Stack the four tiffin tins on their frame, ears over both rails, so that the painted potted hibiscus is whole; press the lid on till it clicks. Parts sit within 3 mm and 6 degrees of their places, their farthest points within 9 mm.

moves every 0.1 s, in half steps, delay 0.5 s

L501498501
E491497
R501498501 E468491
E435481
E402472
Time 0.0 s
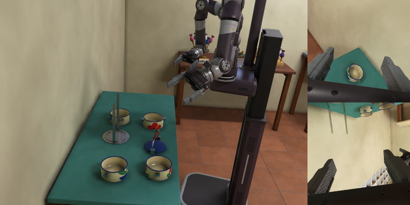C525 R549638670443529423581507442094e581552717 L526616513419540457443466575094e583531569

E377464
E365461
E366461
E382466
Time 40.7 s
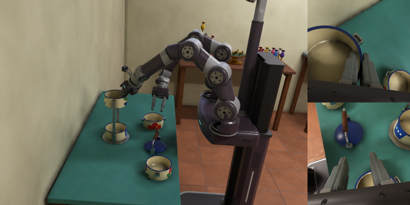C525 R514689621483573434403497522042e562589647 L465666616455574550576502564012e544583563

hold
hold
L502518498
L502544498
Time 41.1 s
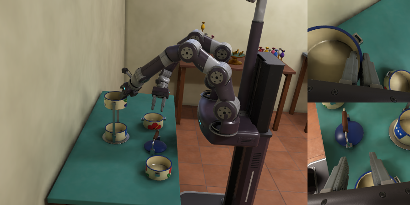C525 R514689621483573434403497522042e562589647 L465668616455574550576502564012e543585563

L502568498
L502580498
L502586498
L502580498
L502568498
L502556498
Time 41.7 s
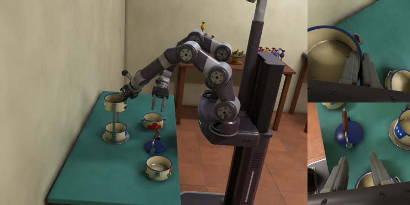C525 R514689621483573434403497522042e562589647 L465673616455574550576502564012e542588564

L502542498
L502530498e494526504
L502520500e494516504
L502510500e496508504
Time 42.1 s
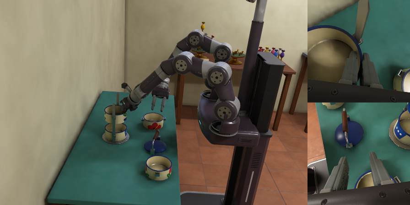C525 R514689621483573434403497522042e562589647 L465693616455574550576502564011e538604566

L502502498
L502504498500502500531
hold
hold
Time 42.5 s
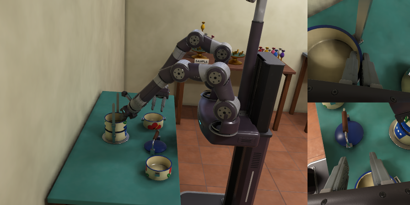C525 R514689621483573434403497522042e562589647 L466701616455574550576502564011e537609566

hold
hold
hold
hold
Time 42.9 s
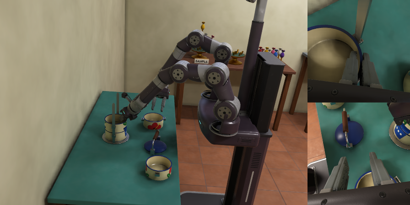C525 R514689621483573434403497522042e562589647 L466703616455574550577503564015e536610567

L508474492
L515450483
L524432463
L533430445500502496500
L537440426498504494500
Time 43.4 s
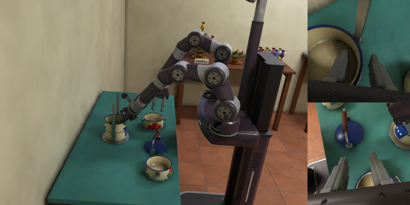C525 R514689621483573434403497522042e562589647 L466703616455574550577503564042e536610566

L540458410496506494500
L541480400496508494500
L543496398494510494500
L549508398494510494500
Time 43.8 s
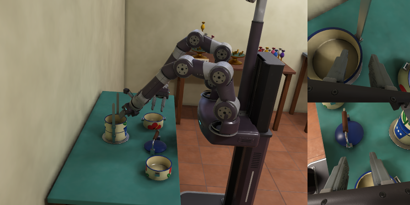C525 R514689621483573434402497522042e562589647 L469693610455574550577503564042e540602563

L557514400494508496500
L562516405496508496500
L568516407496508496500
L574516413494508496500
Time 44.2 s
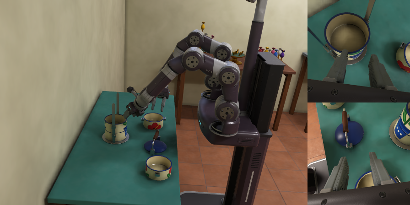C525 R514689621483573434402497522042e562589648 L478685589462577551580501560042e547589551

L576516417494506496500
L578516419496506496500
L582518420496506496500
L584520422496506496500
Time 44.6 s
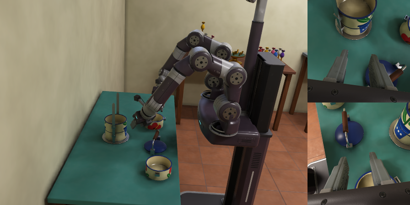C525 R514689621483573434402497522042e562589647 L489688571466579551583500555042e551588543

L584522424496506496500
Re502500500 L581526428496504496500e512498457
L577528433496504496500e512504455
L565528447496504498500e510510460
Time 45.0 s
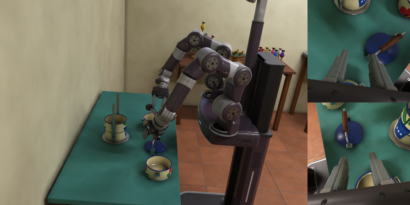C525 R514689621483573434402497522042e562589648 L505691553470580551586500551042e558586535

L550526462496504498500
L529516481
L512506495
hold
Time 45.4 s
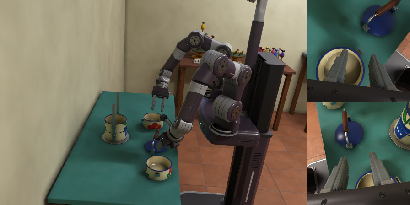C525 R514689621483573434403497522042e562589647 L522696538472582551587499549042e563586527

hold
L498518508
L491538518
L489548522
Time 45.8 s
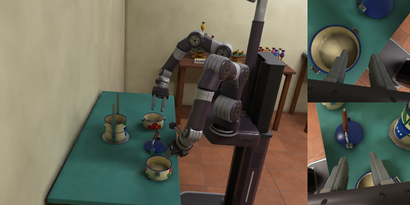C525 R514689621483573434403497522042e562589647 L530700531474582550588499547042e564588520

L489550520498498500500
L493546518
L495538516
L495530512
